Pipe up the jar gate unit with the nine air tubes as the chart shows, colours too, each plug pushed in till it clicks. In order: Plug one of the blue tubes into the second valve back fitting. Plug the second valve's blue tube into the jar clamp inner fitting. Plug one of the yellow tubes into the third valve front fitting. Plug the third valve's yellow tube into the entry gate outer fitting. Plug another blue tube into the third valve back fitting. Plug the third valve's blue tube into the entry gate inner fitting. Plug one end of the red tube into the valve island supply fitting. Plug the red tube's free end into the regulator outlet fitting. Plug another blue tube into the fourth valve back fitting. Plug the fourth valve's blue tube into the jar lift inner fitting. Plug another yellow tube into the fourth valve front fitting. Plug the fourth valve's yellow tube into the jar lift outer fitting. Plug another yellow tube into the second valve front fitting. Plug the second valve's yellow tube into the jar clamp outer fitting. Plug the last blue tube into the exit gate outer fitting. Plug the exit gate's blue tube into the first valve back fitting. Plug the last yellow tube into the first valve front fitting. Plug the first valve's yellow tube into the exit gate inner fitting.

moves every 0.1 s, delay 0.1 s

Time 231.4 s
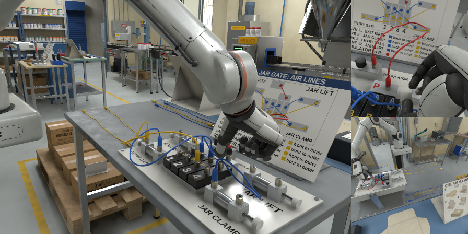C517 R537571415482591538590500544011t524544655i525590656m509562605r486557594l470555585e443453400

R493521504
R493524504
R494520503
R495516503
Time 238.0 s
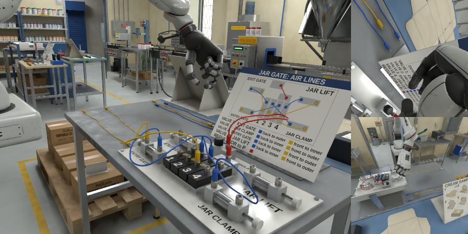C517 R525542497504577436580535548011t525543655i525590657m509561605r486557594l469556584e422437460

R517506542496496481500
R524517533498498482500
R528532524498498483500
R526545515497498485500
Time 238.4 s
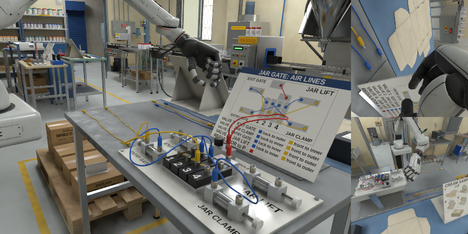C517 R535547514526569432585516549011t525543655i525590657m509561605r486557594l469556584e423446472

R520551509497497487500
R515554505498496489500
R511555503499495491500
R508550502499495493500
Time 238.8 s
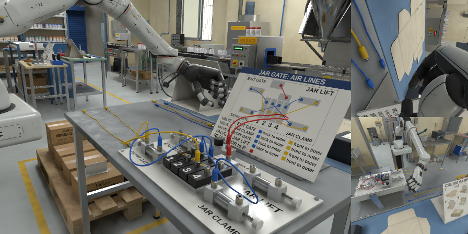C517 R544568519539560431585504552011t525544655i525590657m509561605r486557594l469556584e430465482

R507541501
R505526499500498498500
R502511497
hold
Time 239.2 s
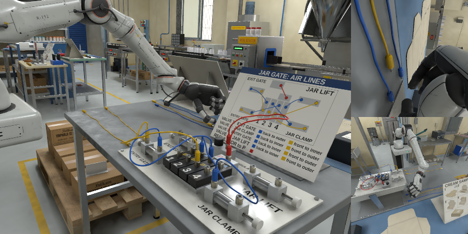C517 R546583520545557432583500555011t525544655i525590657m509561605r486557594l469556584e433478485

hold
hold
hold
hold
R500500497
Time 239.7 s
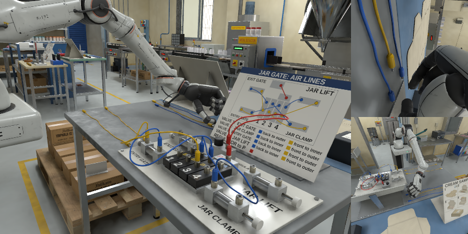C517 R546583520546557432583500556011t525544655i525590657m509561605r486557594l469556584e433478485

hold
R500499497
hold
R500499499
